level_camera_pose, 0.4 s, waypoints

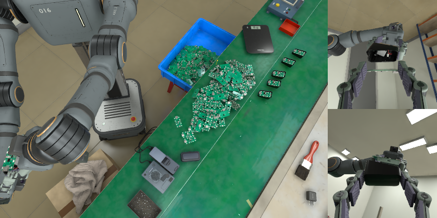R -373 579 82, 60 -75 28, 7 -30 -95, 66. L -327 518 91, -72 69 -1, -1 -3 -100, 59. Camera 1135, 1 93 38, 100 -1 0
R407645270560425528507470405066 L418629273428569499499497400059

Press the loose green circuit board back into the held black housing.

R407644270559424528507470405056 L418631273429570498499496400055
